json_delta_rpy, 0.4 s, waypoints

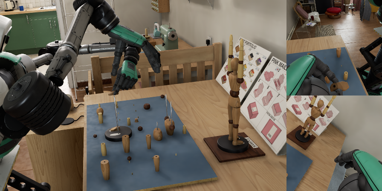R 488 -94 421, 0 -1 -100, 100 0 0, 96, tips 15 -12 123, 21 106 124, 4 106 125, -13 107 122, -28 104 102. L 443 289 227, -57 -7 -82, -13 99 0, 4, tips 16 -33 124, 16 -60 125, 6 -45 62, -10 -43 56, -22 -42 51. Base. Camera 391 -965 679, 12 93 -36, 98 -16 -7

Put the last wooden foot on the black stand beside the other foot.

{"right": {"position": {"x": -0.1, "y": 0.1, "z": 0.1}}, "left": {"position": {"x": -7.8, "y": 2.3, "z": -129.8}, "rotation": {"roll": -1.9, "pitch": -2.3, "yaw": -4.6}, "grip": 0.00, "thumb": {"thumb_x": 1.5, "thumb_y": -12.7, "thumb_z": -4.3}, "index": {"index_x": 1.9, "index_y": 12.2, "index_z": -4.2}, "middle": {"middle_x": -0.1, "middle_y": 0.0, "middle_z": 0.7}, "ring": {"ring_x": -0.1, "ring_y": -0.2, "ring_z": -0.1}, "little": {"little_x": 0.3, "little_y": 0.0, "little_z": 0.0}}, "base": {"forward": 0.1, "left": -0.1, "turn_left": 0.0}}
